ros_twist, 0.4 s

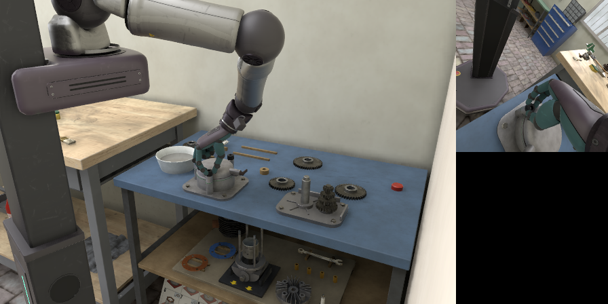R 378 26 87, 0 0 -100, -76 65 0, 10, tips 13 35 123, 24 58 124, 2 62 124, -10 43 56, -22 42 51. Base. Camera -254 -799 572, 60 70 -38, 76 -65 -1

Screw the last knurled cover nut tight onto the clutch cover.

twist: {linear: {x: -0.001, y: 0.001, z: 0.000}, angular: {x: 0.00, y: 0.00, z: 0.00}}
gripper: {position: 0.000}
thumb: {thumb_x: -0.006, thumb_y: -0.002, thumb_z: 0.004}
index: {index_x: -0.001, index_y: -0.007, index_z: -0.002}
middle: {middle_x: 0.000, middle_y: 0.003, middle_z: 0.002}
ring: {ring_x: 0.000, ring_y: 0.000, ring_z: 0.000}
little: {little_x: 0.000, little_y: 0.000, little_z: 0.000}
cmd_vel: {linear: {x: 0.000, y: 0.000}, angular: {z: 0.000}}
